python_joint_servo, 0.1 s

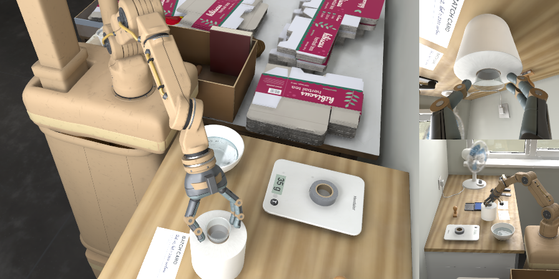R joints 45 44 82 -6 25 -96, 408 -348 117, 39 -39 -84, 71 70 0, 57, tips 0 -36 122, 10 35 123, -10 35 123. Torso joints 515. Camera 525 -734 764, -23 66 -71, 95 32 -1
arm.servo_j([0.784, 0.759, 1.432, -0.109, 0.430, -1.671])
arm.gripper.move(0.057)
arm.move_thumb(0.000, -0.036, 0.122)
arm.move_index(0.010, 0.035, 0.123)
arm.move_middle(-0.010, 0.035, 0.123)
torso.move(0.515)

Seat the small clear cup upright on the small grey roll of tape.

arm.servo_j([0.785, 0.760, 1.430, -0.108, 0.431, -1.673])
arm.gripper.move(0.035)
arm.move_thumb(0.000, -0.024, 0.122)
arm.move_index(0.010, 0.024, 0.123)
arm.move_middle(-0.010, 0.024, 0.123)
